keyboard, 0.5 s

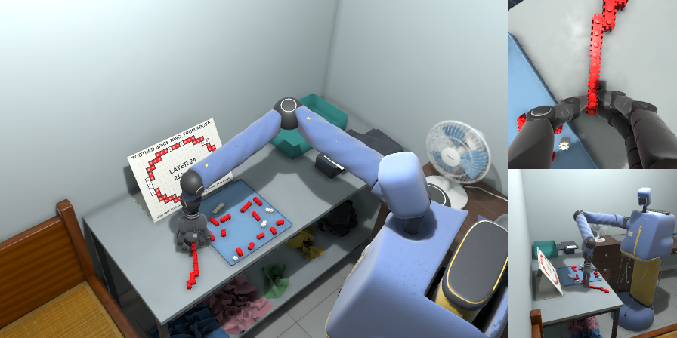R -188 1513 1140, -1 100 -2, -99 -2 -17, 15, tips 0 -19 177, 15 18 179, -15 18 179. Base. Camera 2320, 2 69 72, 100 -3 0

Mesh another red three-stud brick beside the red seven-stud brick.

> f2 s1 q1 x15 thumb 0 -2 0 index 0 2 0 middle 0 2 0
